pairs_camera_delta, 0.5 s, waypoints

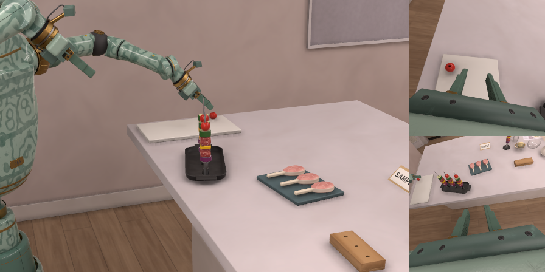R -290 -164 1588, 66 58 48, 38 28 -88, 34. L 15 -117 2378, 70 63 34, 18 31 -94, 43. Base. Camera 734, -1 -95 -32

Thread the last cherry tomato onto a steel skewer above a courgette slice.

R: position x=+0 y=+0 z=+0 | L: position x=+18 y=+2 z=+86 rotation rx=+0.1 ry=-1.2 rz=-1.0
